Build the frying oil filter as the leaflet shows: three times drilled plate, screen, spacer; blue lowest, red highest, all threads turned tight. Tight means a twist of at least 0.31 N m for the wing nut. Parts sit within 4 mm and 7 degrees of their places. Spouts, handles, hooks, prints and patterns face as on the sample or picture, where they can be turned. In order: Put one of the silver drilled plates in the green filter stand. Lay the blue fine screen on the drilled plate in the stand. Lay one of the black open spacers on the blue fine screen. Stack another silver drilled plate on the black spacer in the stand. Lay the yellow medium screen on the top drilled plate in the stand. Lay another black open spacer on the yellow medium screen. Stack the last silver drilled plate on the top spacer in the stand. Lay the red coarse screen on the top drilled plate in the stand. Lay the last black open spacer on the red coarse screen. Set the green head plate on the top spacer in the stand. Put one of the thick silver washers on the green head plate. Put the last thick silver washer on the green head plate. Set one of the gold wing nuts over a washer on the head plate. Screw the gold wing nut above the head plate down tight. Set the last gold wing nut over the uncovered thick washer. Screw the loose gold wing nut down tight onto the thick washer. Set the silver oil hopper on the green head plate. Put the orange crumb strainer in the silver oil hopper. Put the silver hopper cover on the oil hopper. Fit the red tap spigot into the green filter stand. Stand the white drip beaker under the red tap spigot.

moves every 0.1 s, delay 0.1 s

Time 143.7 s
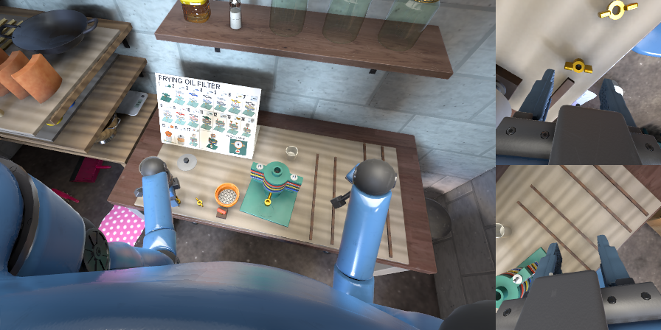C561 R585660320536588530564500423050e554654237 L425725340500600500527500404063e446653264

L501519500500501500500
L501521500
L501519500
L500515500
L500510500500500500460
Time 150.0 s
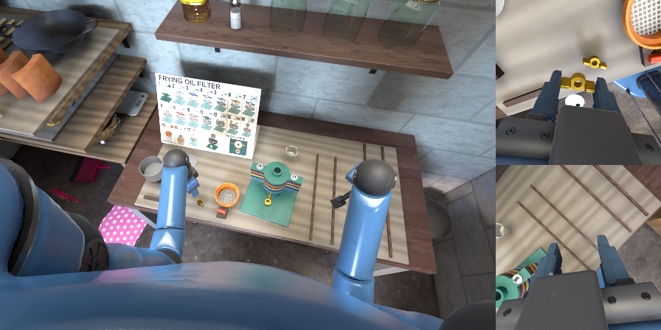C561 R585660320536588530564500423050e554654237 L448715344500600500573500431045e448653264

L535476509500482499500
L535477508500482499500
L536478508500481500500
L536477509500481500500
L536477509500482499500
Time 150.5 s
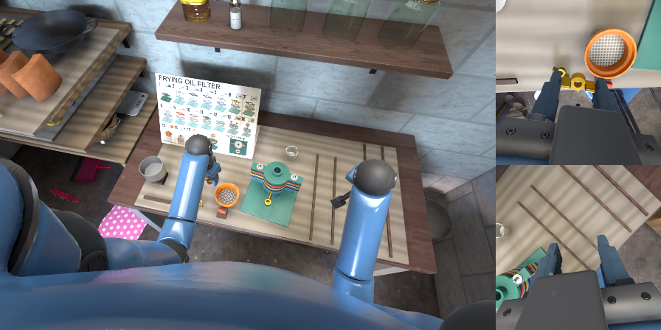C561 R585660320536588530564500423050e554654237 L468702349499600500592501461045e451652271

L537477509500482499500
L537478508500482499500
L536479508500482499500
L535479508500482500500
L536480508500482500500
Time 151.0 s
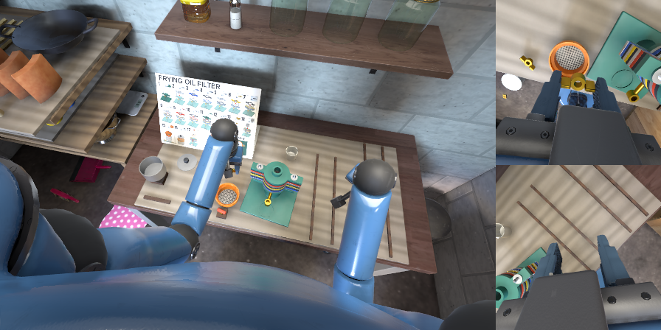C561 R585660320536588530564500423050e554654237 L488690353500600501600500495045e458650281

L537482507500482499500
L537485506500482499500
L535490505500483500500
L531495504500485500500
L523499502500489500500
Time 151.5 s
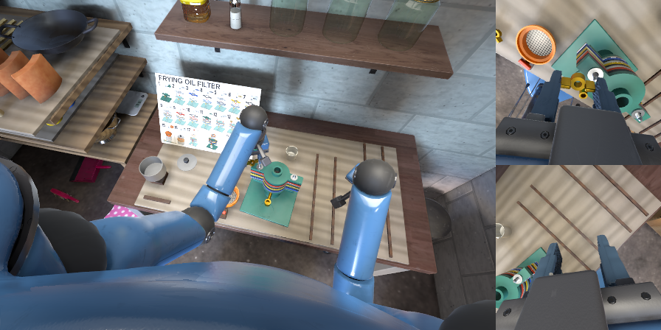C561 R585660320536588530564500423050e554654237 L507683356499600500596500527045e468645290

L515501501500493500500
L508501500
L502500500
L499500500500500499500
hold
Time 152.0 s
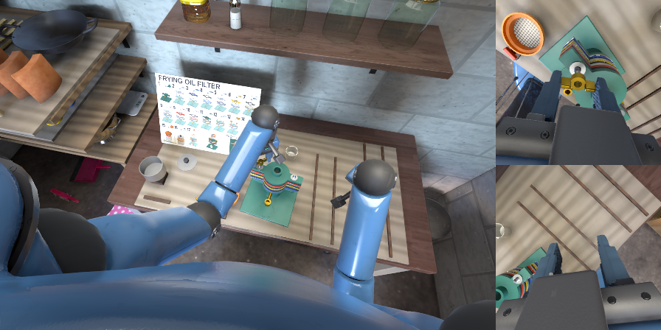C561 R585660320536588530564500423050e554654237 L512684356500600500594500533045e470644291

hold
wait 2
L500503500500501500500
L500507501500503500500
L500508501
L500506500
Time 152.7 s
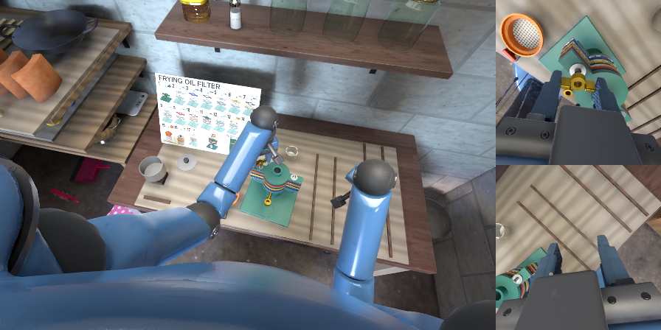C561 R585660320536588530564500423050e554654237 L512686356500600500595500531045e470644291

L500506499
L500506500
L500505501
L500503500500504500500
L501501501500523500500
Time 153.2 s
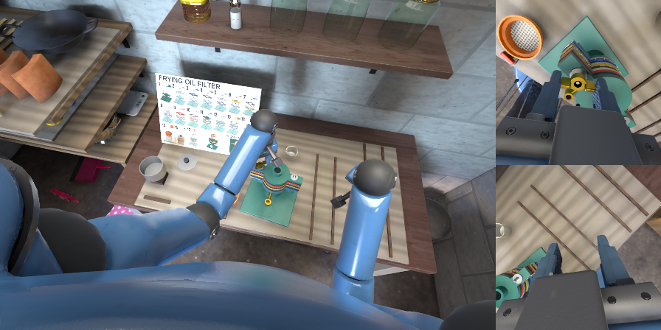C561 R585660320536588530564500423050e554654237 L512689356500600500595500530045e470644290

L501501501500543500500
L500501501500552500500
L500501501500554500500
L500501501500554500500
L500501501500551500500
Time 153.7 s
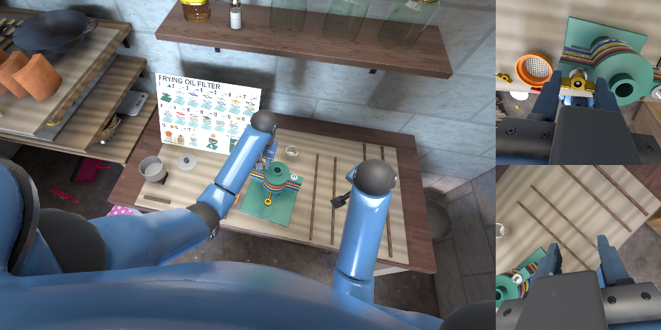C561 R585660320536588530564500423050e554654237 L512689356500600500586500449045e469644290

L500501501500532500500
hold
L500501501500502500500
hold
L500501501500500500513
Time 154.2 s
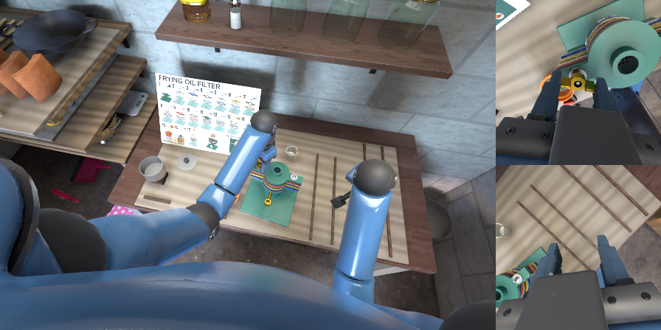C561 R585660320536588530564500423050e554654237 L512689356500600500560500420045e470645290

L500502501
hold
hold
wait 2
L498499498
L489497491
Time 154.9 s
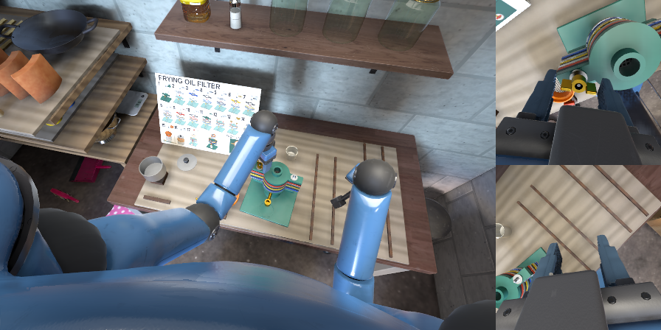C561 R585660320536588530564500423050e554654237 L512689356500600500560500420058e469645289

L483496485
L492497486
L506499492
L515500503500497500500
L519500513500493500500
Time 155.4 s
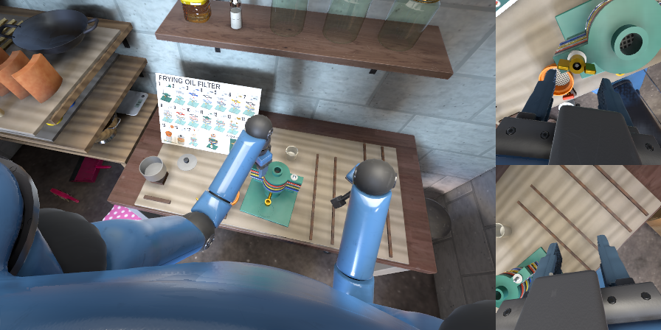C561 R585659320536588530564500423050e554654237 L510688352500600500561500421058e468646287

L521500517500492500500
L521500516500492500500
L522500508500492500500
L523499498500492500500
L519499487500492500500
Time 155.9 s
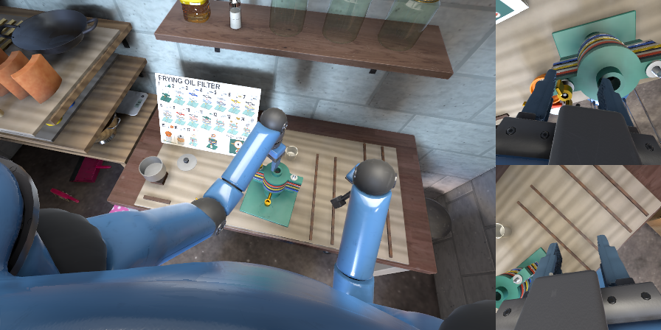C561 R585660319536588530564500423050e554654237 L521689357499600500572500431058e476641293

L513499481500492500500
L502499480500492500500
L493500481500492500500
L488501482500492500500
L486500483500492500500
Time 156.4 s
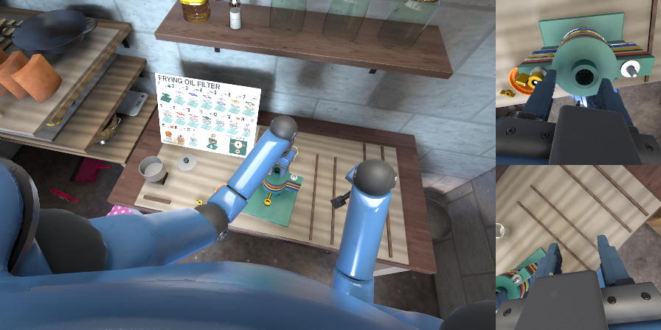C561 R585660320536588530564500423050e554654237 L523688348499600500582501443058e473645286

L482500491500492499500
L478500501500492500500
L480500511500491500500
L484500519500491500500
L494500523500492500500
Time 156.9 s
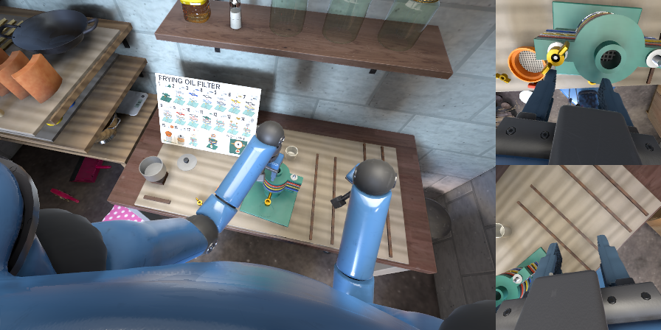C561 R585660320536588530564500423050e554654237 L514688348500600500590500457058e468647285

L504500525500492501500
L509499525500492501500
L511499524500492500500
L516499517500492500500
L522499509501492500500
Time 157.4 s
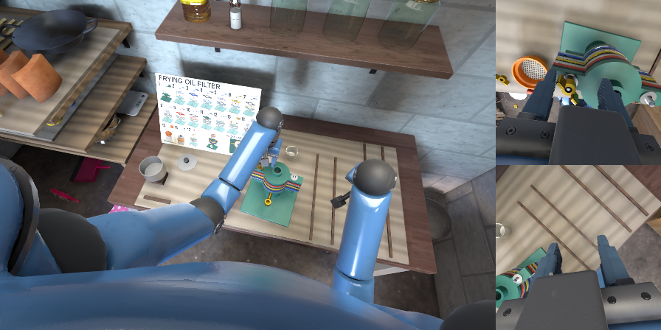C561 R585660320536588530564500423050e554654237 L517689361499600499596500472058e474640296

L524499498501492499500
L520499490500492499500
L512500483500492500500
L503500481500493500500
L499500487500496500500
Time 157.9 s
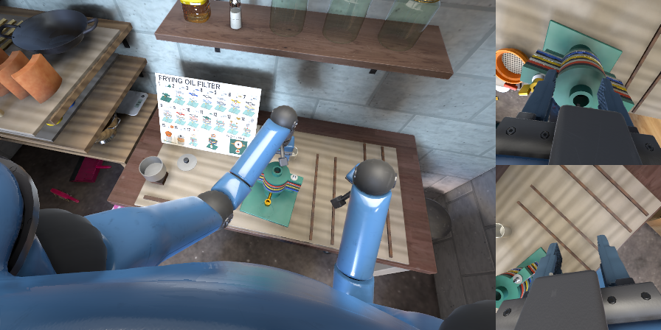C561 R585660320536588530564500423050e554654237 L526688357499600500599501487058e477640294

hold
hold
hold
hold
hold
L499499491500496500500
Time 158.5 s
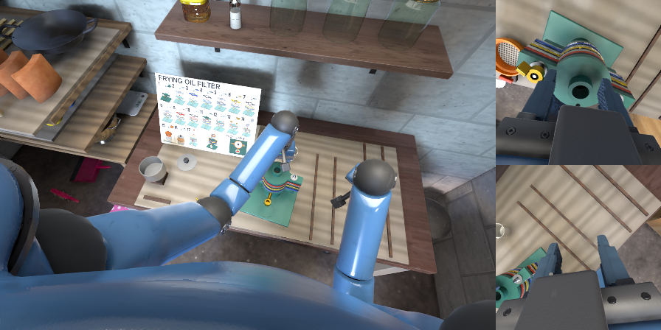C561 R585660320536588530564500423050e554654237 L526688355499600500599501489058e477641293

L496499483500492500500
L489500483500492500500
L481500489500492500500
L476500499500492500500
L477500509500492500500
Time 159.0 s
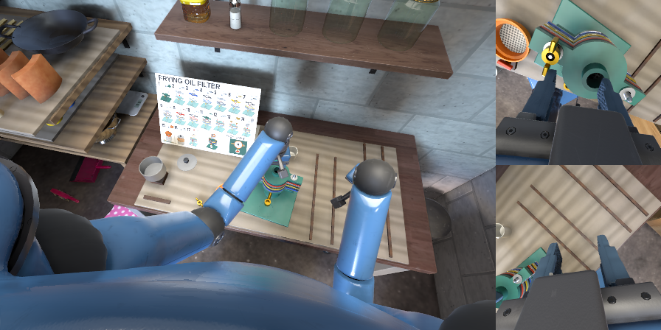C561 R585660320536588530564500423050e554654237 L518688349500600500600500504058e471645287

L484500518500491500500
L492500524500492500500
L495500526500492500500
L498500526500492500500
L506499523500492500500
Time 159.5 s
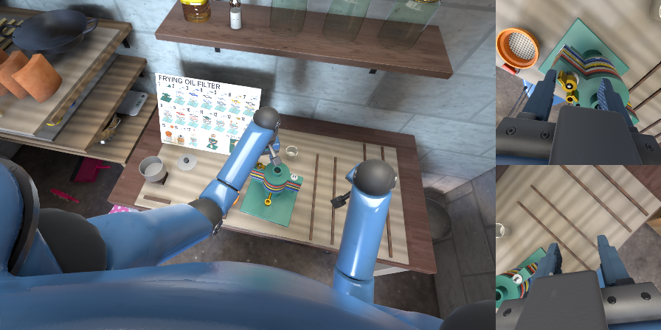C561 R585660320536588530564500423050e554654237 L514689362500600500598500520058e472642295

L515499518500492500500
L521499509501492500500
L522499501501492500500
L518499492500492500500
L513500484500492500500
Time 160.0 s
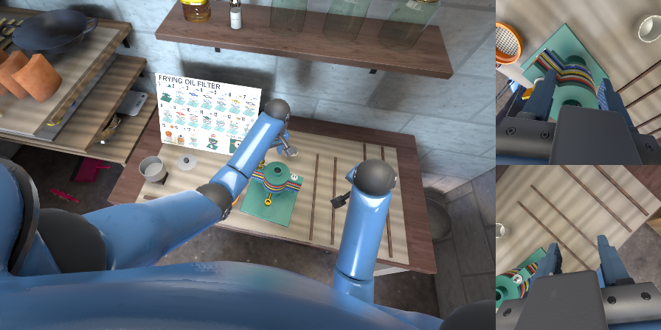C561 R585660320536588530564500423050e554654237 L523688365500600500594500535058e478637300

L509500480500492500500
L506500479500492500500
L497499480500492500500
L488500482500492500500
L480500489500492500500
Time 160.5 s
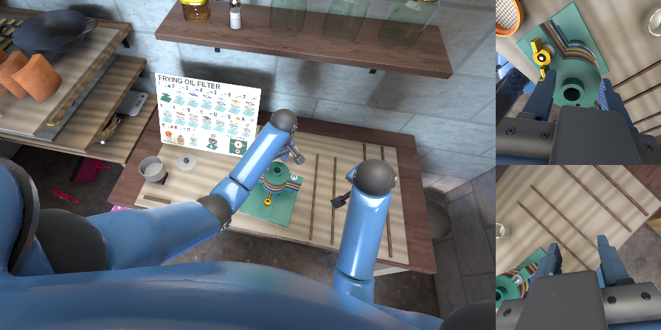C561 R585660320536588530564500423050e554654237 L524688355500600500587500549058e475642292

L475500497500492500500
L477500507500492500500
L481500516500492500500
L484500521500492500500
L486500522500492500500
